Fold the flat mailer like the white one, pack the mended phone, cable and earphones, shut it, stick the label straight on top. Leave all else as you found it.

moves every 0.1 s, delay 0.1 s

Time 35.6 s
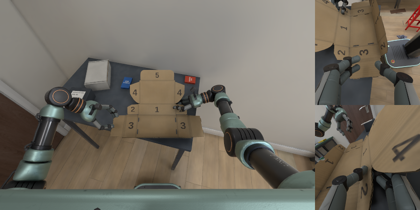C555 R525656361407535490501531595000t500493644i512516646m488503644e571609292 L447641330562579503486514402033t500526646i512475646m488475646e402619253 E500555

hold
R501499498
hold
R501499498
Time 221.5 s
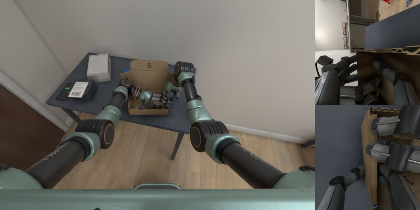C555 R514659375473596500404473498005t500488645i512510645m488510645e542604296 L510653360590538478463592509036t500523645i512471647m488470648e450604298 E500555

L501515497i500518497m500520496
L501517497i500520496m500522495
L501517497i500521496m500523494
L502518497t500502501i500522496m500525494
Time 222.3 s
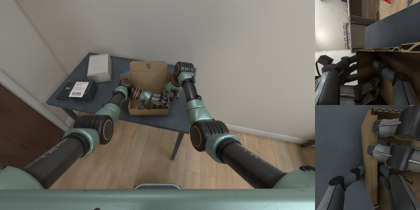C555 R515659375473596500404473498005t500488644i512510645m488510645e542604297 L510654361590537478465593510035t500522646i512471647m488469648e450602302 E500555

L503518497i500529493m500533490
Lt500504500i500530493m500534489
Li500531492m500535488
Ri500491496 Li500531491m500536487
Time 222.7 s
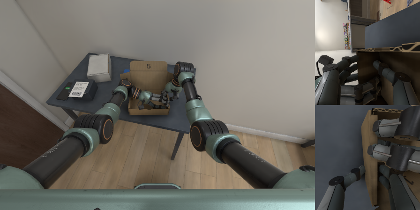C555 R515660375473596500404473498005t500488644i512510646m488510645e542604298 L510654361590536478465593510034t500523646i512472648m488471648e450601302 E500555

Rt500504499i500492496m500493497 Li500532490m500536486
Rt500503499m500494497 Lt500503499i500532489m500537485
Ri500493497 Lt500502499i500533489m500538484
Rm500495497 Lm500538484
Rt500503500i500494498m500495498 Li500534489m500538484
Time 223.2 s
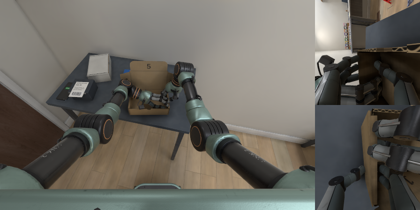C555 R515660376473596500404473498005t500488644i512510646m488510645e542604298 L510653361591536478465593510033t500524645i512474647m488473647e450601302 E500555

Li500534488m500539483
Rm500496498
Li500534487m500539482
Lt500500501i500534487m500539482
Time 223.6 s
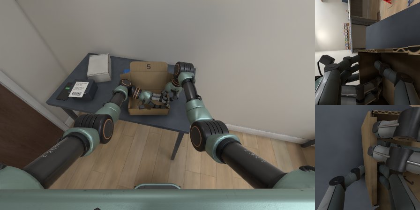C555 R515660375473596500404473498006t500487645i512510646m488511645e542604298 L510653361591536478465593510033t500525645i512475647m488474647e450601302 E500555

Li500535487m500539482
Lt500499501m500539482
Li500535486
Lt500499500
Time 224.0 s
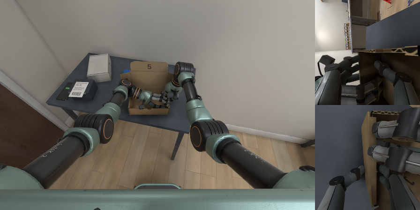C555 R515660375473596500404473498006t500487645i512510646m488511645e542604298 L510653361591536478466593510031t500524646i512476647m488475647e450601302 E500555

Li500535485
Rt500502499i500497498m500498499 L500520497499498505500i500536485
Rt500501500i500499500m500499500 L500516497498497503500
R501501500t500499500i500501500m500501500 L499509497498497502500i500536484
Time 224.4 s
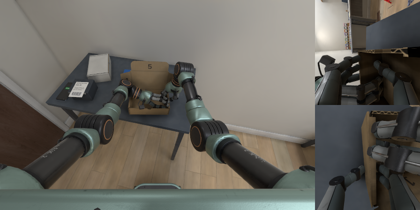C555 R515660375473596500404473498006t500487645i512510646m488511645e542604297 L511653361591536478466593510030t500523646i512477647m488476647e450601302 E500555

Rt500497500i500502500m500503500 L498500497498496500500m500537482
R501499500t500496500i500503500m500504500 L496491498498496499500
R502495500t500493500i500507500m500506500 L491481497498497499500i500524488m500526485
R501490500500501499500t500491500i500512499m500510500 L481470496499497500500i500516491m500518489
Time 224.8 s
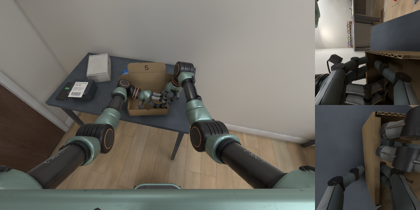C555 R514659374473596499404473498014t500484645i512514647m488515646e541604296 L510648360593532481469595507008t500524646i512501638m488497640e449607295 E500555

R500484499i500511500m500508501 L472460494500497500500i500481509m500491505
R500477498500501501500t500495500i500506500 L461458492500497501500i500472513m500473514
R501470498500501505500 L451462492500496503500i500474511m500472513
R503467498500502509500 L444469492500493507500i500485504m500480507
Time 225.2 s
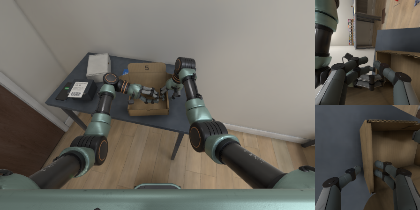C555 R515652374472596499404472499031t500476645i512524646m488523646e541604295 L497633357593534485467594505015t500523646i512489644m488493642e444614287 E500555

R508466494501504513500 L440478489500488513500
R515466487501507516500 L436485486500485517500
R522470479501511518500 L438490483500483520500
R526474476501513518500 L443491484500484520500
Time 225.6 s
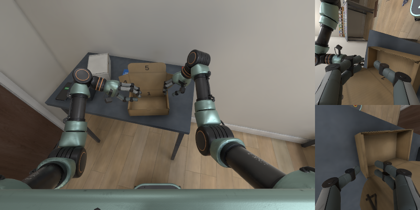C555 R518638370455589504411455506032t500475645i512524646m488523647e547608293 L472625353586551501449586497027t500523646i512479646m488479646e426618278 E500555

R522482480501511515500 L458494488500487515500
R515489487501507510500 L473497493499492509500
R506496494 L488499498499496504500
R501499498
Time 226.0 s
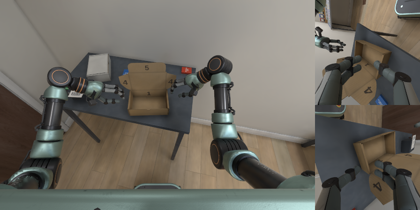C555 R525631364441580512422439516032t500475645i512524646m488523647e559616285 L455624350573567514434574487027t500523646i512478646m488479646e409617270 E500555

L500500499
hold
hold
R501499499
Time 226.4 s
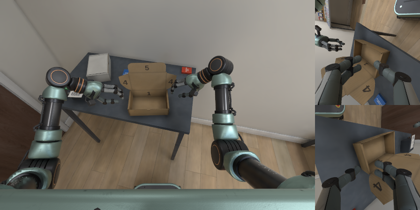C555 R525631364441579512422439516032t500475645i512524646m488523647e560616284 L455624349573567514434574487027t500523646i512478646m488479646e408617269 E500555

R501499498
R501499497
R501499497 L501499499
hold
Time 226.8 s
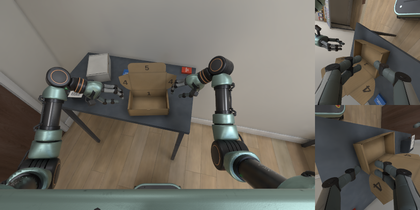C555 R525631363441580512422439516032t500475645i512524646m488523647e560617284 L455624349573567514434574487027t500523646i512478646m488479646e408617269 E500555

R501499499
hold
R501497499e501496501 L501497499e502497501
R500490499e500490501 L501491499e502491501
R500482499e500482501 L500482499e501483501
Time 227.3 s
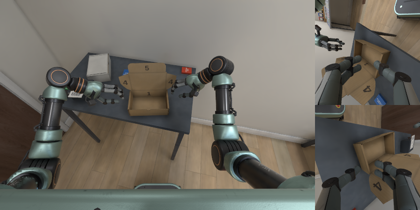C555 R526631363441580512422439516032t500475645i512524646m488523647e561617283 L455624349573567514434574487027t500523646i512478646m488479646e409617269 E500555

R500475499e500477502 L500475499e500478502
R501471499e501475502 L500471499e500476503
R501473499e501476502 L501473499e501477503
R500476499e500477501 L500476499e501478502
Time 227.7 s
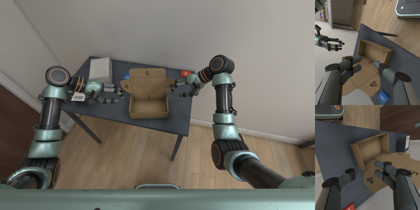C555 R526629363441579512422439516032t500475645i512524646m488523647e561618284 L455622350573567514434574487027t500523646i512478646m488479646e408618269 E500555

R500479499e500478500 L500479499e501479501
R500482499e500479499 L500482499e502480499
R501488499e501483498 L501488498e503484498
L501495498
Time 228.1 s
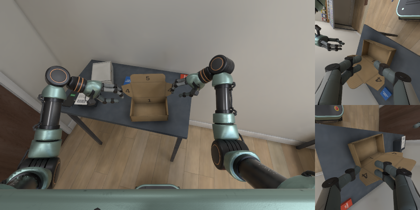C555 R526630363441579512422439516032t500475645i512524646m488523647e561618284 L455623350573567514434574487027t500523646i512478646m488479646e408618269 E500555

hold
hold
hold
hold
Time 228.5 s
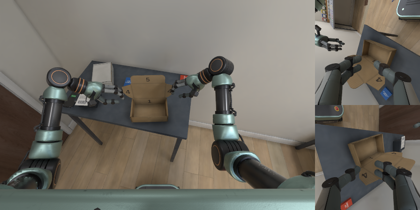C555 R526631363441580512422439516032t500475645i512524646m488523647e561617283 L455624349573567514434574487027t500523646i512478646m488479646e409617269 E500555

B500503496
B501511484
B503522468
B506534451
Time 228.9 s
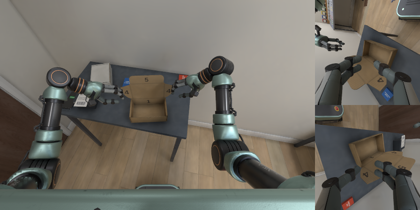C555 R525631364440579512422439516032t500475645i512524646m488523647e560617284 L455624349573567514434574487027t500523646i512478646m488479646e408617268 E500555

R496499500 L496500500500500500500 B507543439
B508549430
B509550427
B509549429
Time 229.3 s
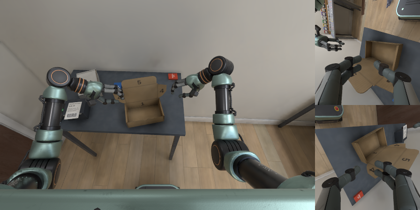C555 R526631364441580512422439516032t500475645i512524646m488523647e562617285 L455624350573567514434574487027t500523646i512478646m488479646e410617266 E500555

B508544436
B506536447
B504526461
B502514478
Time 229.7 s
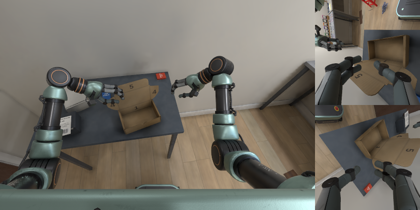C555 R526631363441580512422440516032t500475645i512524646m488523647e562617284 L455624349573567514434574487027t500523646i512478646m488479646e411617267 E500555

hold
hold
hold
hold
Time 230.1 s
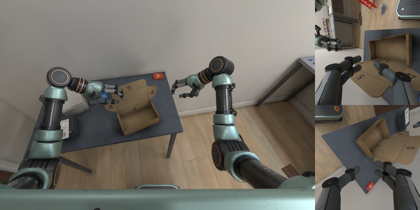C555 R526631363441579512422439516032t500475645i512524646m488523647e560617283 L455624349573567514434574487027t500523646i512478646m488479646e409617269 E500555

hold
hold
hold
hold
